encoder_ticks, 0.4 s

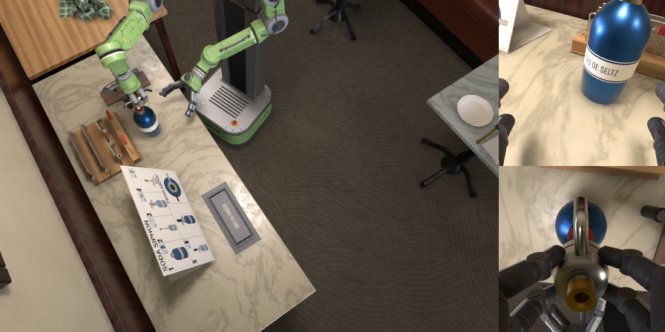R joints -25 29 45 32 129 135 -103, 587 38 1059, 0 0 -100, -21 -98 0, 26, tips 20 -21 145, 18 21 145, -18 21 145, -18 -22 145. L joints -30 -30 9 99 105 30 -16, 468 93 903, 93 -7 -37, -3 -99 11, 126, tips 18 73 147, 18 -73 147, -18 -73 147, -18 73 147. Torso joints 828. Base. Camera 872 798 2180, -27 -20 -94, -60 80 0
1765,2384,2564,2408,3520,3588,872,26,20,-21,145,18,21,145,-18,21,145,-18,-22,145,1705,1706,2145,3171,3241,2394,1870,126,18,73,147,18,-73,147,-18,-73,147,-18,73,147,828,0,0,2048

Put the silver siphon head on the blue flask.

1764,2382,2567,2409,3519,3590,872,11,17,2,135,22,-14,127,-14,-13,128,-14,14,127,1704,1886,2021,3045,2776,2341,2258,126,18,73,147,18,-73,147,-18,-73,147,-18,73,147,828,0,0,2048
